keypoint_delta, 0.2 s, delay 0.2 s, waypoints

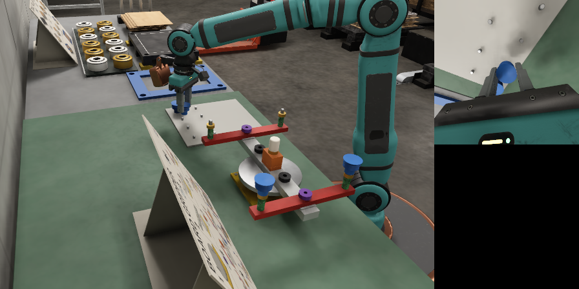R -86 576 1123, 0 100 0, -45 0 -89, 35. Base. Camera 632, 2 54 84, 100 -4 0

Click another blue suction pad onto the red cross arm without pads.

R580448455497501495502501504 B500500500
